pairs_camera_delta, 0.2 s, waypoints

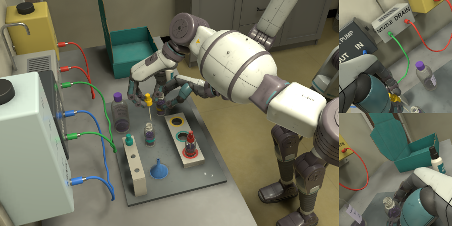R -25 -39 1284, -78 61 9, -40 -61 68, 25, tips 22 35 153, 30 81 154, 6 81 155. L -62 -45 1067, 2 74 67, 98 -14 13, 14, tips 22 -42 153, 30 -75 155, 6 -77 155. Base. Camera 901, -2 -74 -67

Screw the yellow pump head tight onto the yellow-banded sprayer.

R: position x=+0 y=+0 z=-1 rotation rx=+0.0 ry=+0.0 rz=-0.1 grip=-15 thumb thumb_x=+3 thumb_y=+35 thumb_z=-13 index index_x=+0 index_y=-22 index_z=-8 middle middle_x=+1 middle_y=-13 middle_z=-5 | L: position x=+10 y=-36 z=+40 rotation rx=+0.0 ry=-0.7 rz=-0.7 grip=-14 thumb thumb_x=+0 thumb_y=-10 thumb_z=-3 index index_x=+0 index_y=+6 index_z=-2 middle middle_x=+0 middle_y=+4 middle_z=-1 | base forward=+0 left=+0 turn_left=+0.0
